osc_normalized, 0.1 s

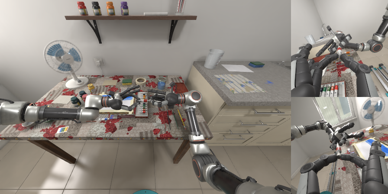R 516 -26 204, -5 100 -2, 96 4 -29, 6, tips 0 -14 129, 23 87 141, 0 10 130, -23 87 141. L 510 45 203, 4 -100 0, -92 -4 -38, 3, tips 0 11 144, 23 -78 145, 0 -10 146, -23 -78 145. Base. Head 0 42. Camera 134 0 570, 74 0 -67, 0 -100 0

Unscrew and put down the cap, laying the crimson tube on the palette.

[0.000, 0.000, 0.000, 0.000, 0.000, 0.000, 1.00, 0.000, 0.000, 0.000, 0.000, 0.000, 0.000, 0.000, 0.000, 0.000, 0.000, 0.000, 0.000, 0.000, 0.000, 0.000, 0.000, 0.000, 0.000, 1.00, 0.000, 0.000, 0.000, 0.000, 0.000, 0.000, 0.000, 0.000, 0.000, 0.000, 0.000, 0.000, 0.000, 0.000, 0.000, 0.000, 0.000]
